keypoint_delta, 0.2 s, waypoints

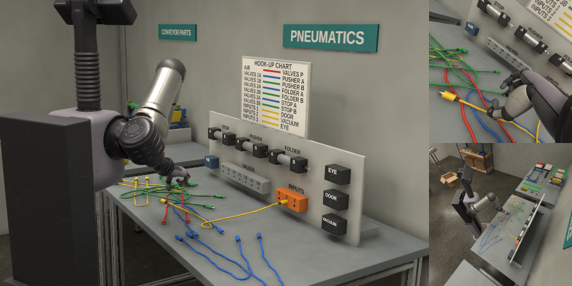R -125 556 1680, -2 94 35, 85 -17 50, 16, tips 14 20 90, 14 59 92, 5 36 62, -8 34 55. Base. Camera 1488, 0 23 97, 100 -1 0

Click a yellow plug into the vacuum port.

R466516530490500492477503495t500500500i500500500m499500500r500500500 B500500500
